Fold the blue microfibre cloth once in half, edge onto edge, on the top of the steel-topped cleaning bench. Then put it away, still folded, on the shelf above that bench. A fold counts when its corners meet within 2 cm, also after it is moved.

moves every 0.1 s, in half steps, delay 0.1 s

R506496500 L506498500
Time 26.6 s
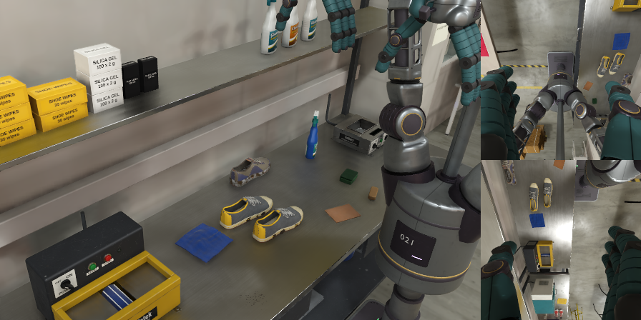C531 R559603614500600500574500432202t500381732i537616735m500616735r463616735e640571667 L620603530501600500426500568202t500620732i537383734m500383734r463383734e715571547

R506502500 L506502500
R506516500e497518500 L506516500e497518500
R506532500e497536500 L504534501e497536500
R506546500e500546500 L504548501e499548499
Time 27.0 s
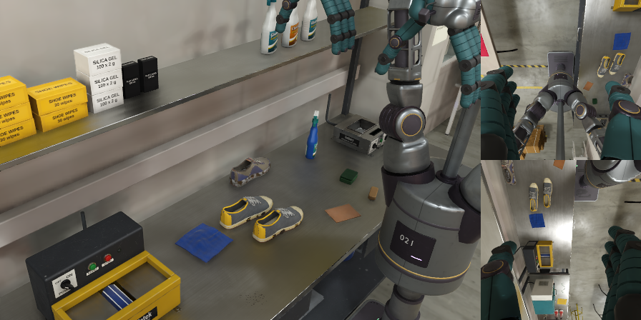C531 R560606614501600500574499432202t500381732i537616735m500616735r463616735e640572668 L620606530501600500426500568202t500620732i537383734m500383734r463383734e716572547

R504548501e503544500 L504550501e503544497
R504544501e500542500 L506544500e501544499
R506538500e497544500 L506538500e497544500
R506534500e493544499 L506532500e494544500
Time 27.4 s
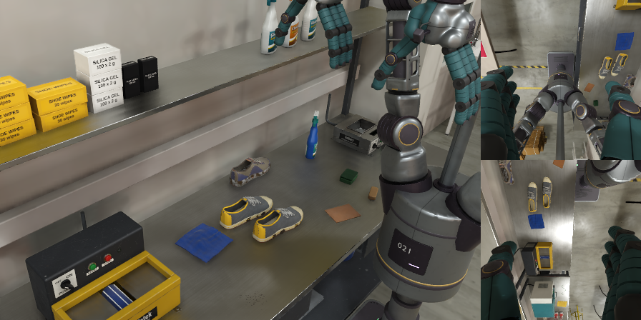C531 R559616614501600500574499432202t500381732i537616735m500616735r463616735e641581668 L620616530501600500426501568202t500620732i537383734m500383734r463383734e717581547

R506524500e489542497 L506524500e489542500
hold
hold
hold
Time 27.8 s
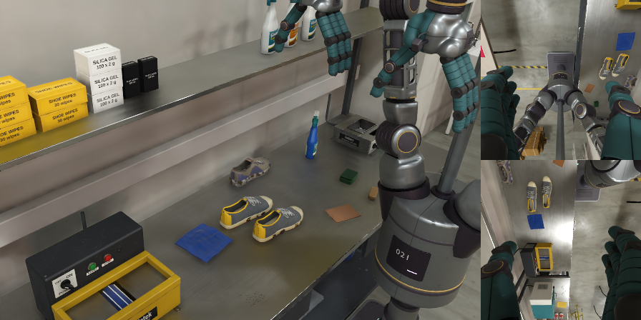C531 R559620614501600500574500432202t500381732i537616735m500616735r463616735e640589667 L620621530501600500426500568202t500620732i537383734m500383734r463383734e715589547

hold
hold
R497518500t500504500i500496500m500496500r500496500
R490544502t500510500i500490500m500490500r500490500
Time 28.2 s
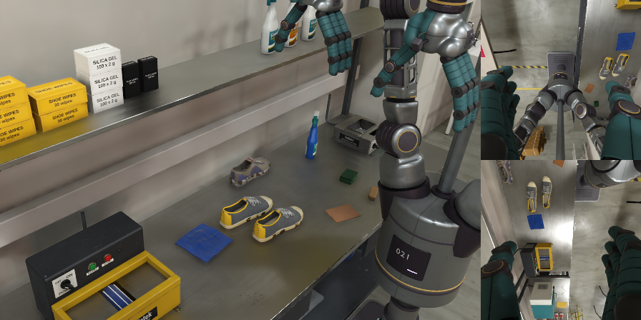C531 R560620614501600500574500432202t500381732i537616735m500616735r463616735e640589668 L620621530501600500426500568202t500620732i537383734m500383734r463383734e715589547

R482574502t500511500i500489500m500489500r500489500
R477592500500498500500t500510499i500489499m500489499r500489499
R473606499t500507499i500489499m500489499r500489499
R472608500t500506500i500489500m500489500r500489500
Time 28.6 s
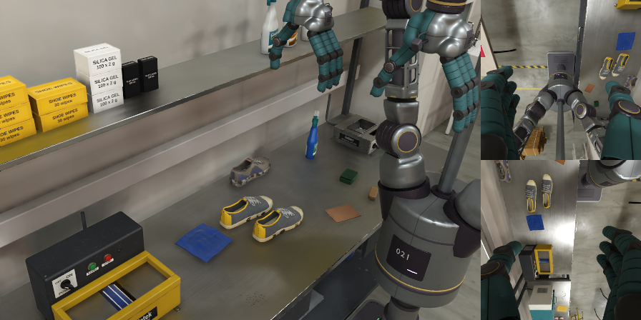C531 R555638614502600501574499433179t500394732i537601735m500601735r463601735e642589669 L620621530501600500426500568202t500620732i537383734m500383734r463383734e715589547

R472608500499498504500t500506500i500488500m500488500r500488500
R473606502t500508500i500487500m500487500r500487500e507498498
R475606500t500508500i500488500m500488500r500488500e500498494
R473606502t500509499i500488500m500488500r500488500
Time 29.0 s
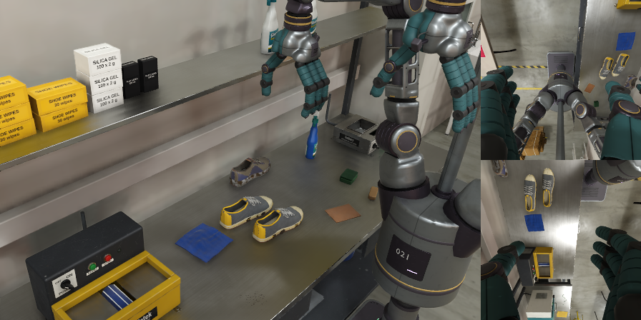C531 R549658613501600501575500434159t500401732i537588734m500588734r463588734e643589669 L620621530501600500426501568202t500620732i537383734m500383734r463383734e715589547

R472608500497498503500t500509499i500487500m500487500r500487500
R472608500t500510500i500488500m500488500r500488500
R472610500t500511500i500488500m500488500r500488500
R472608500499498504500t500512500i500488500m500488500r500488500
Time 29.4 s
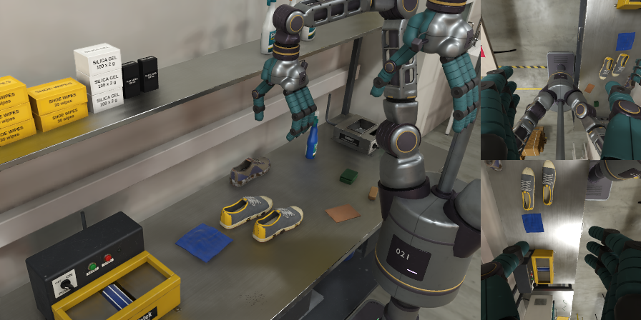C531 R542684614502600500575499434130t500413732i537571734m500571734r463571734e638589668 L620621530501600500426500568202t500620732i537383734m500383734r463383734e715589547

R473608499t500512500i500488500m500488500r500488500
R473608499t500512500i500488500m500488500r500488500
R472608500500498503500t500511500i500488500m500488500r500488500
R470608499t500511500i500488500m500488500r500488500
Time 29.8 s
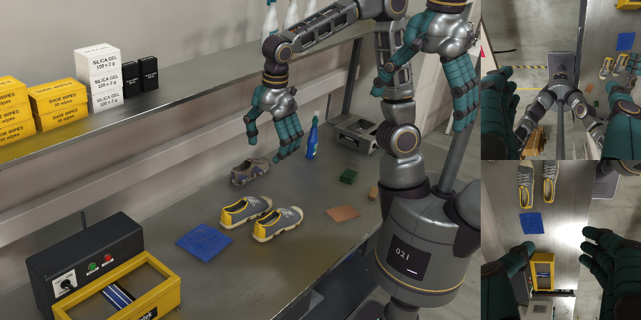C531 R535708614501600501576499435102t500426732i537556734m500556734r463556734e629591667 L620621530501600500426500568202t500620732i537383734m500383734r463383734e716588547

R469608501499498504500t500512500i500488500m500488500r500488500
R470608499t500512500i500488500m500488500r500488500
R470608502499498504500t500512500i500488500m500488500r500488500
R470608502t500512500i500489500m500489500r500489500
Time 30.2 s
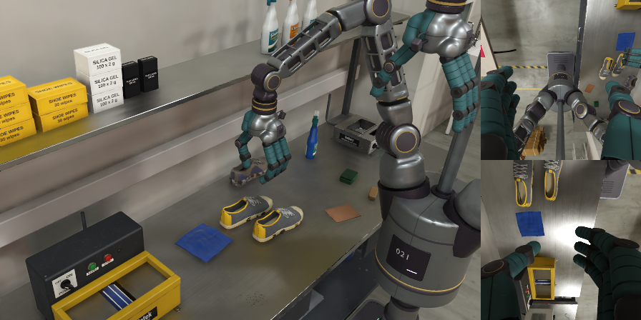C531 R528731614502600501576499435074t500440732i537541734m500541734r463541734e616594665 L620621530501600500426500568202t500620732i537383734m500383734r463383734e716588547

R470608502499498504500t500512500i500495500m500495500r500495500
R469608503t500512500i500497500m500497500r500497500
R468608505499498504500t500512500e419544494
R465606505t500512500
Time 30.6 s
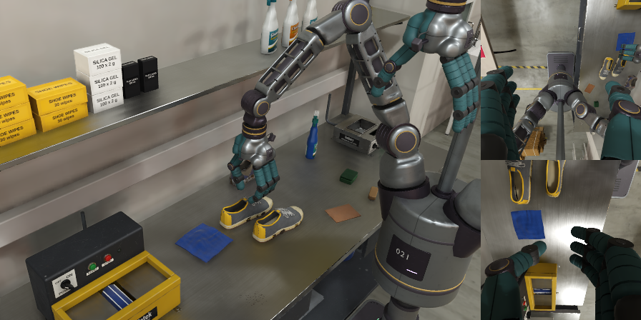C531 R521754614502600501577499436052t500454732i537534734m500534734r463534734e600601662 L620621530501600500426500568202t500620732i537383734m500383734r463383734e716588547

R463606506499498504500t500502499i500497500m500497500r500497500
R462606508t500508498i500494499m500494499r500494499
R461604512500498506500t500504500i500500501m500500501r500500501
R458602515t500507498i500498499m500498499r500498499
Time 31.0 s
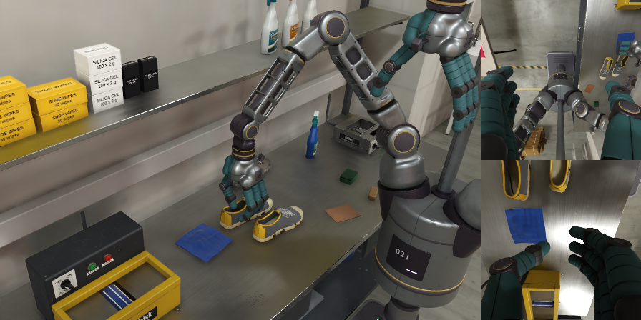C531 R514775615502600501578499437042t500461731i537531734m500531734r463531734e582612660 L620621530501600500426500568202t500620732i537383734m500383734r463383734e716588547

R455602518t500499501i500503500m500503500r500503500
R452600521500500508500t500500501i500502500m500502500r500502500
R451600522
R454598522502498507500
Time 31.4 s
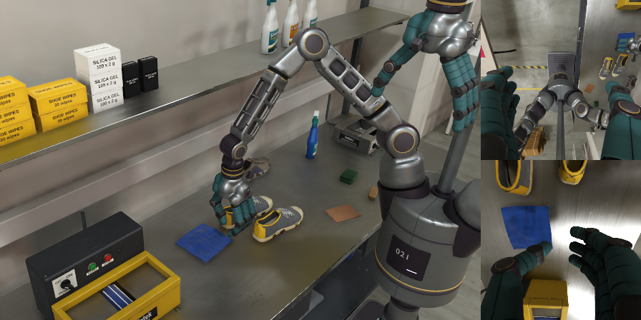C531 R504799619500600501578500438040t500464732i537532734m500532734r463532734e567626658 L620621530501600500426500568202t500620732i537383734m500383734r463383734e716588547

R464588518
R476576510
R489556506
R497540503500500506500
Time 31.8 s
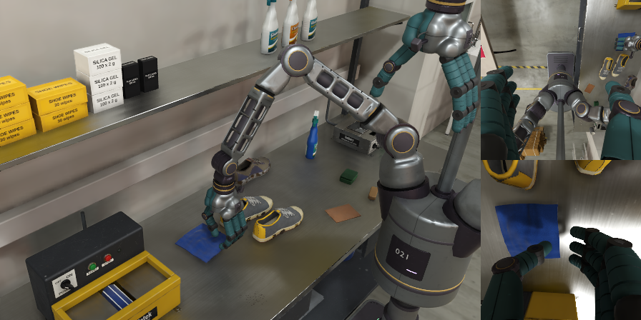C531 R497818622500600502578501438040t500465732i537532734m500532734r463532734e556640656 L620621530501600500426500568202t500620732i537383734m500383734r463383734e716588547

R499516501
hold
hold
R503496500
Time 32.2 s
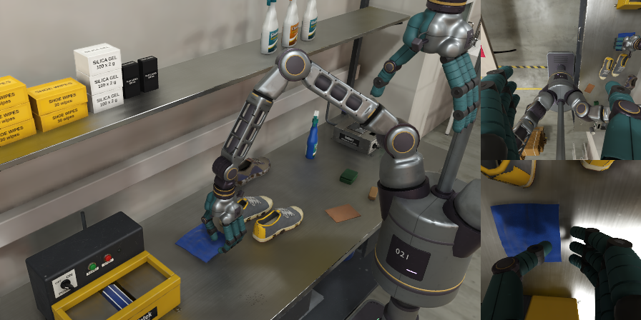C531 R496822623498600502578503438040t500465732i537532734m500532734r463532734e554643655 L620621530501600500426500568202t500620732i537383734m500383734r463383734e716588547

hold
hold
hold
R506494500
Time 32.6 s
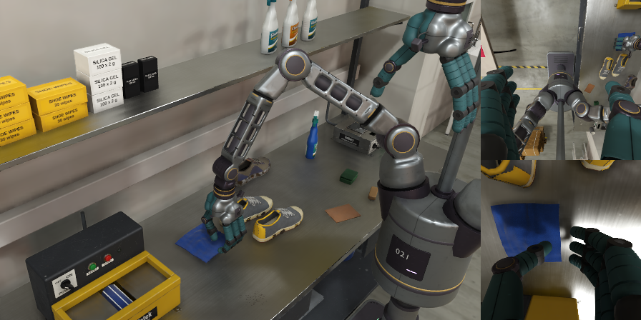C531 R496822623498600502578503438040t500465732i537532734m500532734r463532734e554643654 L620621530501600500426500568202t500620732i537383734m500383734r463383734e716588547

hold
hold
hold
R501496501
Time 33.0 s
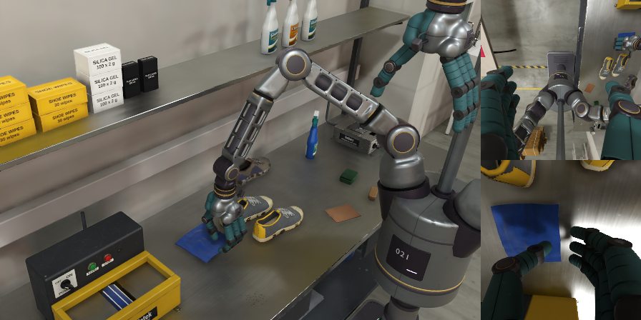C531 R496821623498600502578503438040t500465732i537532734m500532734r463532734e554643654 L620621530501600500426500568202t500620732i537383734m500383734r463383734e716588547

R494500509
R488506516
R483512520
R483516520
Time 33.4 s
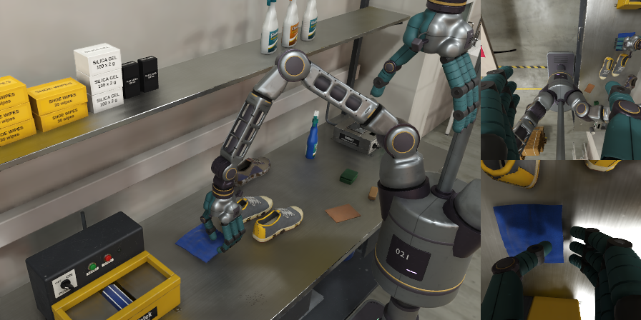C531 R494823625498600502578503438040t500465732i537532734m500532734r463532734e553644655 L620621530501600500426500568202t500620732i537383734m500383734r463383734e716588547

R490518516
R497520509
R501516501
R501510501
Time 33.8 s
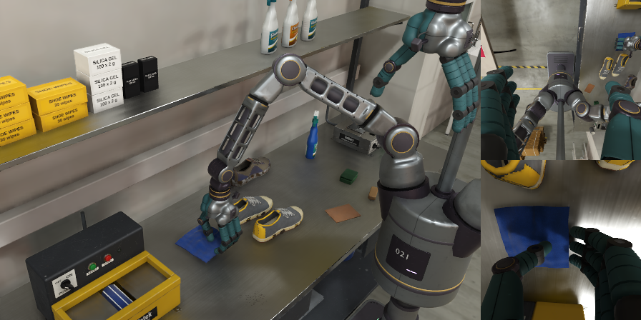C531 R492828627498600502578502438040t500465732i537532734m500532734r463532734e551649657 L620621530501600500426500568202t500620732i537383734m500383734r463383734e716588547

R501504499
R503504500
R503504500
R503504500
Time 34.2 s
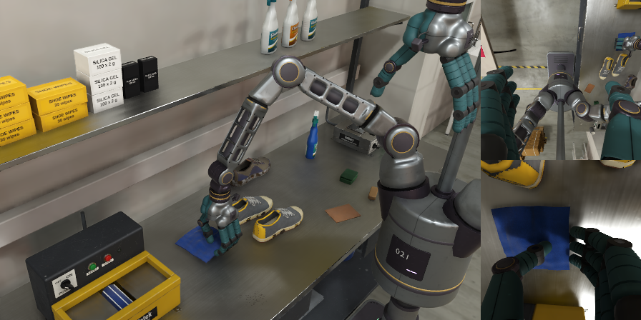C531 R492830627498600502578503438040t500465732i537532734m500532734r463532734e550650656 L620621530501600500426500568202t500620732i537383734m500383734r463383734e716588547

R503502500
R503502500
hold
hold
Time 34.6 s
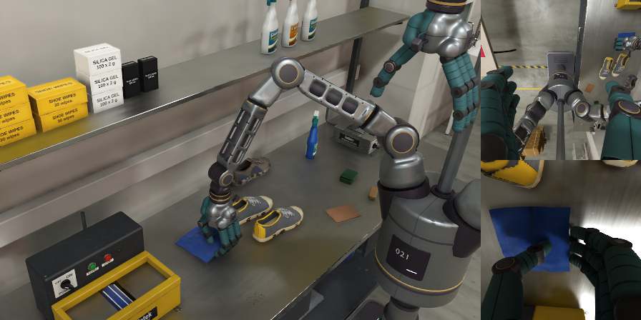C531 R492831627498600502578503438040t500465732i537532734m500532734r463532734e550651656 L620621530501600500426500568202t500620732i537383734m500383734r463383734e716588547

hold
hold
R503498500
R503502500
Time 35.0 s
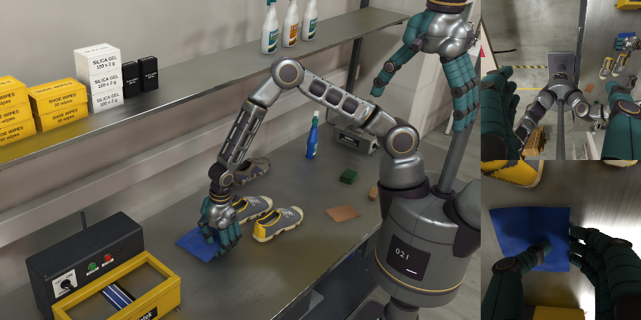C531 R492831627498600502578503438040t500465732i537532734m500532734r463532734e550651656 L620621530501600500426500568202t500620732i537383734m500383734r463383734e716588547

R503504500
R501502501
R503500500
R503500500
